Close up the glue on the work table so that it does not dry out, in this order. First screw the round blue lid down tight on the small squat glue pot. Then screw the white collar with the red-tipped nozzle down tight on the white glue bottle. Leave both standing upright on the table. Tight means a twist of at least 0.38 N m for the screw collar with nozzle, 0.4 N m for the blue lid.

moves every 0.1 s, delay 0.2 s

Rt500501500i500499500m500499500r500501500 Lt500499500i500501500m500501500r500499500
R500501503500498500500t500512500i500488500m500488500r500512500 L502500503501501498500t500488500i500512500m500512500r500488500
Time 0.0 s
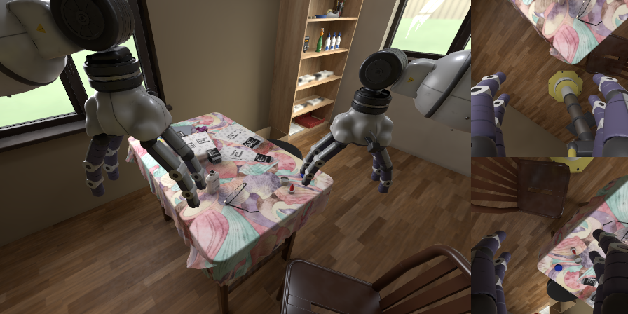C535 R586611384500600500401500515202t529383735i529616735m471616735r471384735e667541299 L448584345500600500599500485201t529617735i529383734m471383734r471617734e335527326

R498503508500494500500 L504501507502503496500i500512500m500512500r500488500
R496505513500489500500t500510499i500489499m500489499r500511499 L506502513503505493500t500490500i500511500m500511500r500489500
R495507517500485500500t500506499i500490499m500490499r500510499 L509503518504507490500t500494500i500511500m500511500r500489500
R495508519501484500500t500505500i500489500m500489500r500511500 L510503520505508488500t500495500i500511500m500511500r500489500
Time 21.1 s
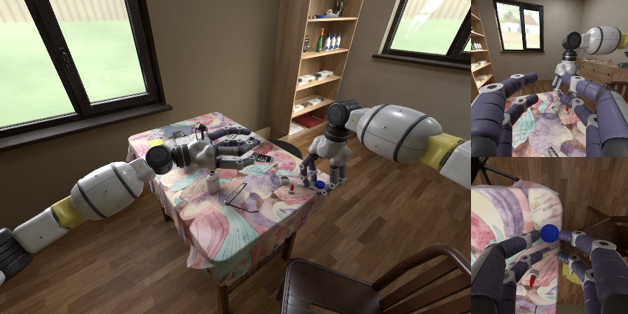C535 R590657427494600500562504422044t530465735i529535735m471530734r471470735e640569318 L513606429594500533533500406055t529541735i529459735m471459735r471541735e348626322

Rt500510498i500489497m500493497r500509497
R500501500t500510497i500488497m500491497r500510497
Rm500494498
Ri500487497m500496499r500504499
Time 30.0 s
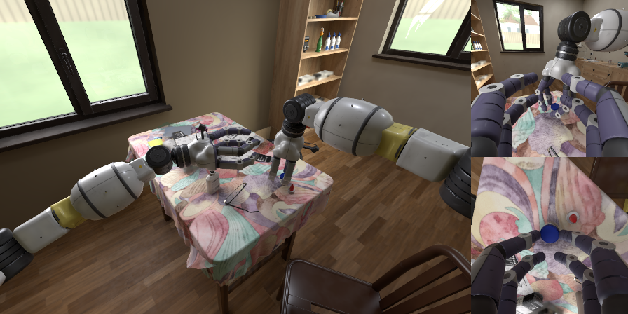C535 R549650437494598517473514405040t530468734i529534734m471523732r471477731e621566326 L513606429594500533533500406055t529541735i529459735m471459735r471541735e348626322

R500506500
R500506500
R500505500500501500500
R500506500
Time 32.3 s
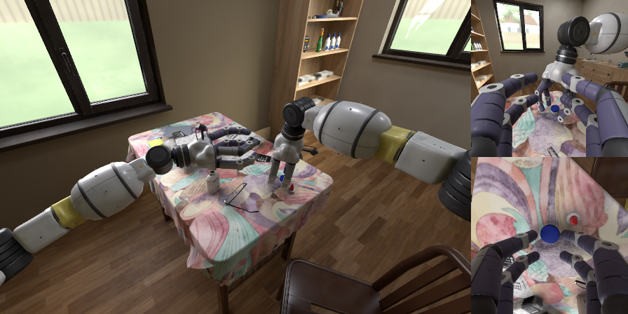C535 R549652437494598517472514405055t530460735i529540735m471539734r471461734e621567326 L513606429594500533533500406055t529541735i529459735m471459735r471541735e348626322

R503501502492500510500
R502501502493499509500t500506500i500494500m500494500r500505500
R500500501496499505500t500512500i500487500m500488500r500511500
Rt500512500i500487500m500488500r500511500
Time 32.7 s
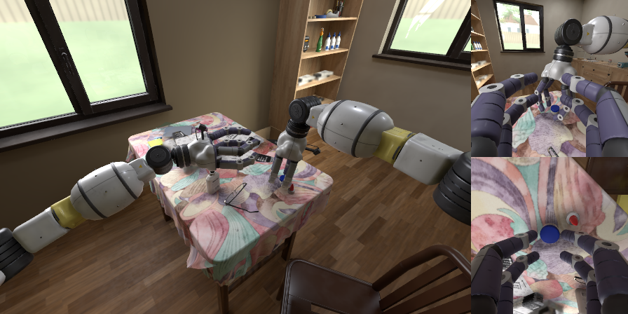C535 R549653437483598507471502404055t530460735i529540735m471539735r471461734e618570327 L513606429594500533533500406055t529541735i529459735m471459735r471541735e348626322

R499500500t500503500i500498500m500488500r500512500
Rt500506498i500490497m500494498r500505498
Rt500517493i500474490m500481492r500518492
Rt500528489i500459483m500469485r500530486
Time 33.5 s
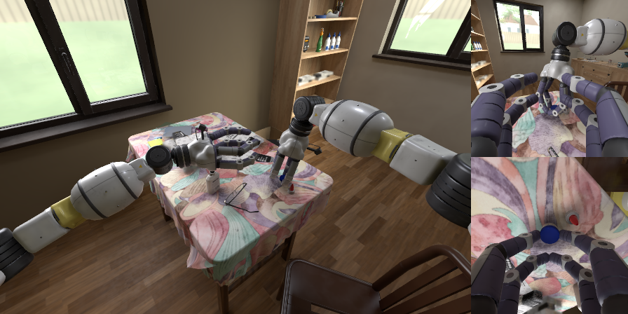C535 R549653437480598505472500404038t530469734i529533735m471509727r471489727e617570327 L513606429594500533533500406055t529541735i529459735m471459735r471541735e348626322

R501507502500511500500i500453480
R502506504500521500500
R504506505500531501500
R505506506500538501500
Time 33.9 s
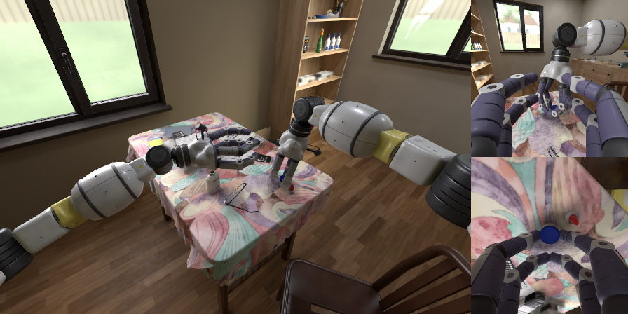C534 R549653438481598508462500408038t529469734i529533734m471509728r471489727e618570327 L513606429594500533533500406055t529541735i529459735m471459735r471541735e348626322

R506506506500540501500
R506506505500540501500
R507506504501541501500
R508506503501543500500
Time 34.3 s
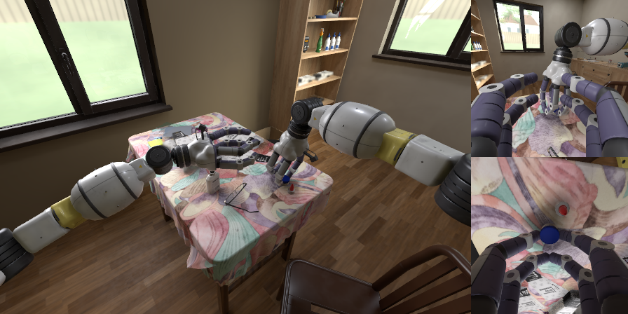C534 R551653441487598515423500436038t529469734i529533734m471509728r471489727e621569326 L513606429594500533533500406055t529541735i529459735m471459735r471541735e348626322

R508506501501544500500
R508506500500544500500
R507506499500541501500
R506506499501537500500
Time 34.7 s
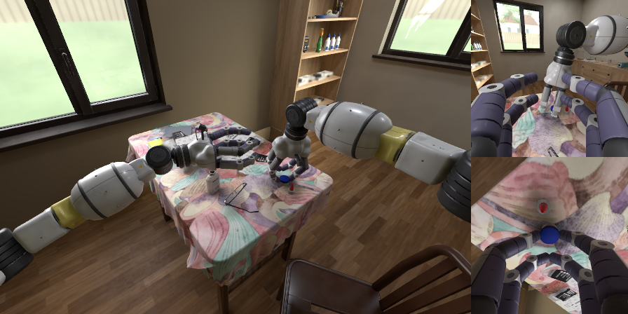C535 R555653442499598520400500494038t529469734i529532734m471509728r471489727e620567326 L513606429594500533533500406055t529541735i529459735m471459735r471541735e348626322

R505506498501531499500
R503506498501524499500
R502506499500516500500
hold
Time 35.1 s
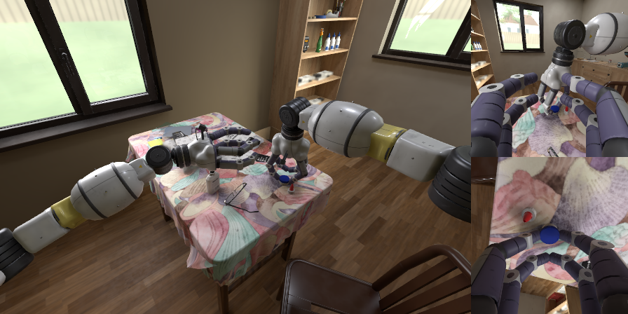C534 R559653441510598518414500551038t529469734i529532734m471509728r471489727e614566328 L513606429594500533533500406055t529541735i529459735m471459735r471541735e348626322

hold
R499506500501500499500
hold
hold
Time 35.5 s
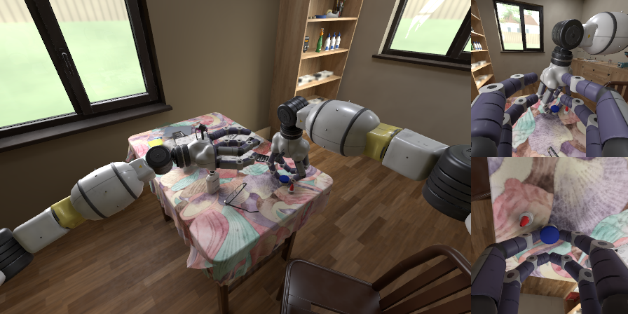C534 R559654441511598516419500559038t529469734i529532734m471509728r471489727e613566328 L513606429594500533533500406055t529541735i529459735m471459735r471541735e348626322

R500501500
R500497500501499500500
R498497502501491500500
R496497504501480500500
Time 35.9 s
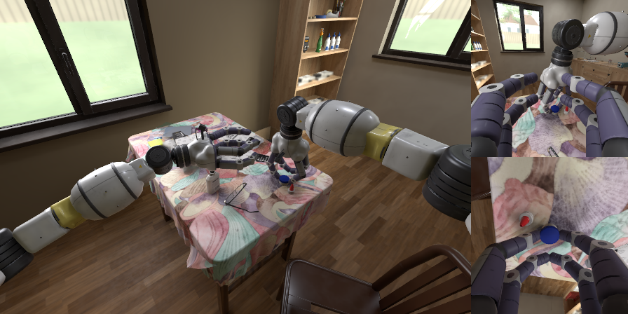C535 R559653441511598516419500559038t529469734i529532735m471509728r471489727e614566328 L513606429594500533533500406055t529541735i529459735m471459735r471541735e348626322

R493499505500469500500
R492500505500461500500
R491499505500457500500
R491498504501457500500
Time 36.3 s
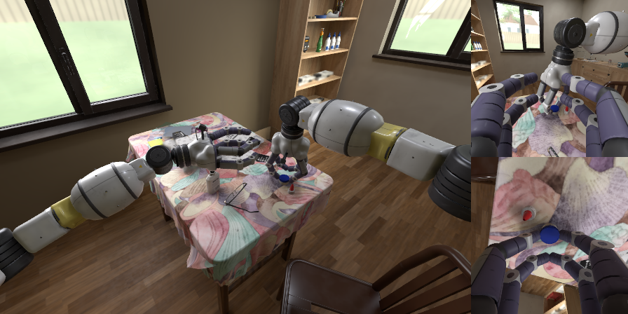C535 R557653442507598519406500535038t529469734i529533735m471509728r471489727e616566327 L513606429594500533533500406055t529541735i529459735m471459735r471541735e348626322

R491499503501459501500
R491500501500459501500
R492500501500460501500
R492500500500461500500
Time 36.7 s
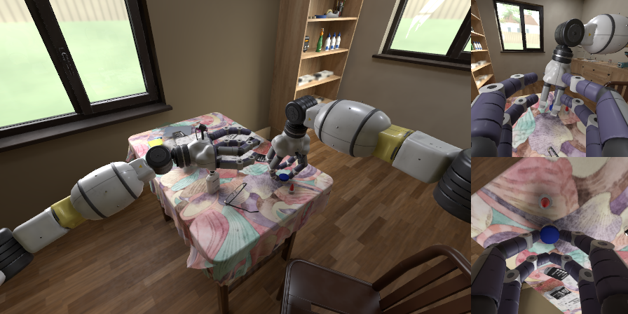C535 R552652444492598519407500464038t529469734i529533735m471509728r471489727e619568326 L513606429594500533533500406055t529541735i529459735m471459735r471541735e348626322

R493500498501461500500
R494500497501461500500
R495501497501461500500
R496501497501462499500
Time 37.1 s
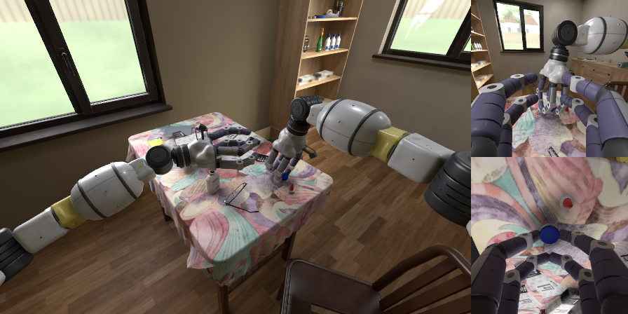C535 R549652443482598511443499417038t529469734i529533735m471509728r471489727e614570328 L513606429594500533533500406055t529541735i529459735m471459735r471541735e348626322

R497502496501462499500
R498501496500463499500
R499502497500467499500
R499505498500480498500
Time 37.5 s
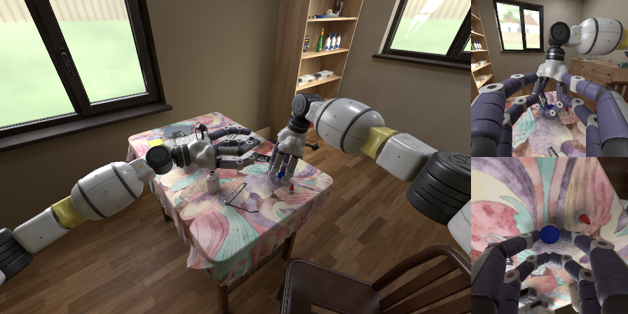C535 R547652441478598500498500400038t529469734i529533735m471509728r471489727e602570330 L513606429594500533533500406055t529541735i529459735m471459735r471541735e348626322

R500508499
R501506500
R501506501500503499500
R501506503500512500500
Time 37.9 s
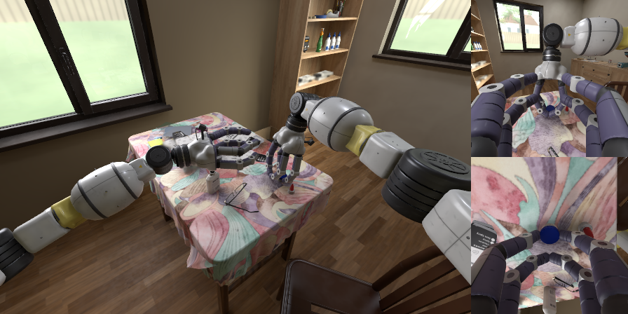C534 R547653440479598495523500403038t529469734i529532735m471509728r471489727e595570331 L513606429594500533533500406055t529541735i529459735m471459735r471541735e348626322

R501506505500522501500
R502506506500531501500
R502506507500538501500
R503506508500541501500
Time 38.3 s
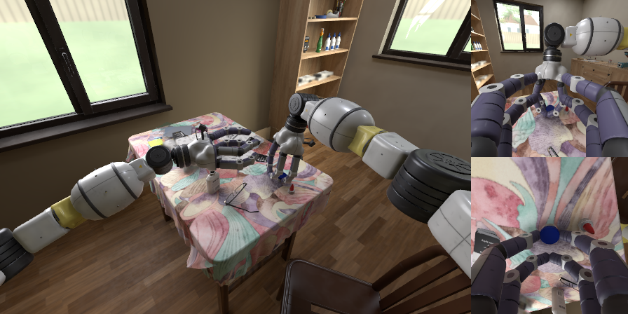C534 R546654442480598499501500400038t529469734i529533735m471509728r471489727e602570330 L513606429594500533533500406055t529541735i529459735m471459735r471541735e348626322

R504505507501541502500
R505505506501541502500
R506506506500540502500
R506506505500541502500
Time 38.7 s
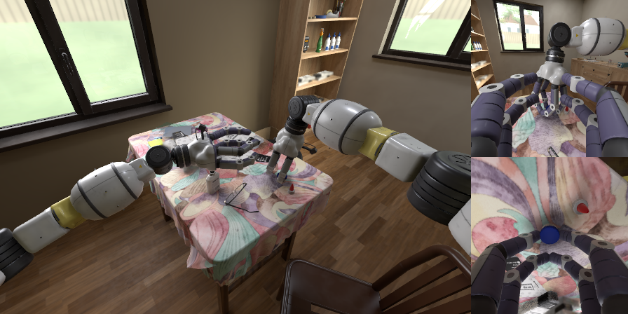C535 R548654445484598511445501417038t529469734i529532735m471509728r471489727e611570328 L513606429594500533533500406055t529541735i529459735m471459735r471541735e348626322

R507506504501542501500
R508506503501543501500
R508506502500542501500
R508506501500543501500
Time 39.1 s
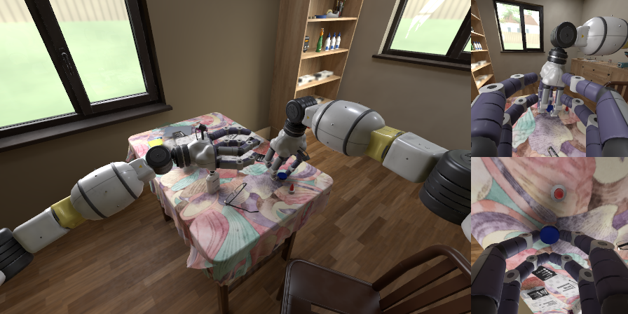C534 R551654448493598519407500463038t529469734i529532735m471509728r471489727e613568328 L513606429594500533533500406055t529541735i529459735m471459735r471541735e348626322

R508506499501543500500
R507506498501542500500
R506506497501539500500i499454480
R505506497501533500500
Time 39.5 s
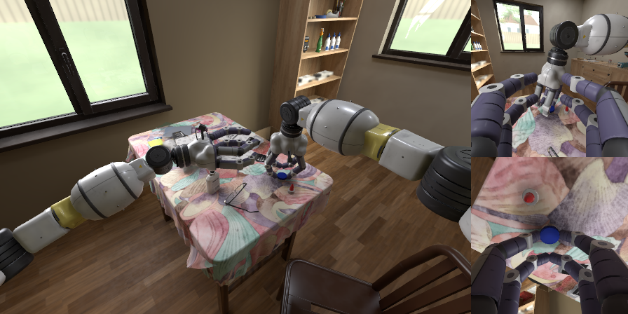C534 R555654448503598520402499518038t529469734i529532735m471509728r471489727e610567329 L513606429594500533533500406055t529541735i529459735m471459735r471541735e348626322

R504506497501526499500
R502505498500518499500
hold
R500505500501503499500
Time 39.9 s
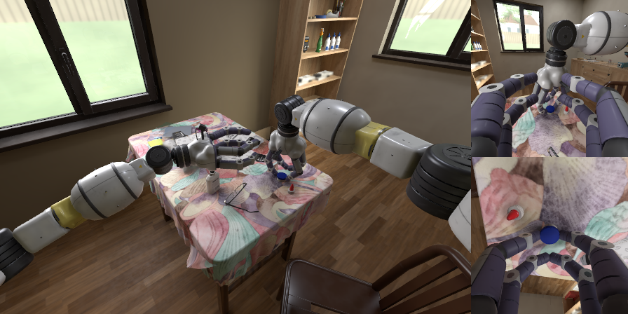C534 R558654446512598516422499562038t529469734i529532735m471509728r471489727e605566330 L513606429594500533533500406055t529541735i529459735m471459735r471541735e348626322

hold
hold
R499495501501497500500i499454480
R499483501501492500500i499454480
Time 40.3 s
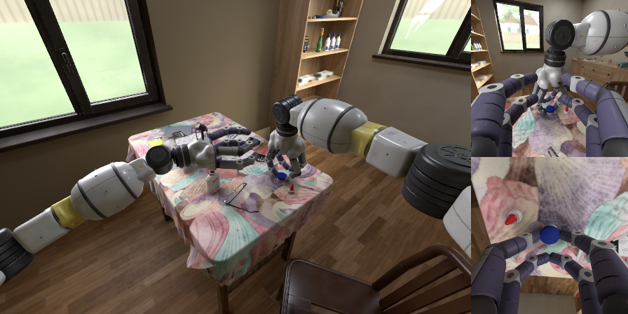C534 R558654446514598515427500568038t529469734i529532735m471509728r471489727e603566330 L513606429594500533533500406055t529541735i529459735m471459735r471541735e348626322

R497466503501479499500i499454480
R494455503500467500500i499454480
R493452503500461500500i499454480
R493454502499460500500i499454480
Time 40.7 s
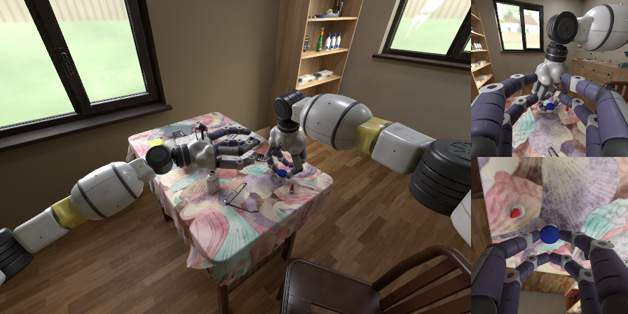C535 R557644447511598519413500550038t529469734i529533735m471509728r471489727e608560329 L513606429594500533533500406055t529541735i529459735m471459735r471541735e348626322

R493454501499461500500i499454480
R492453500500461501500i499454480 L502501501
R492453499500460501500i499454480 L517505504
R493454498500461500500i499454480 L534510508
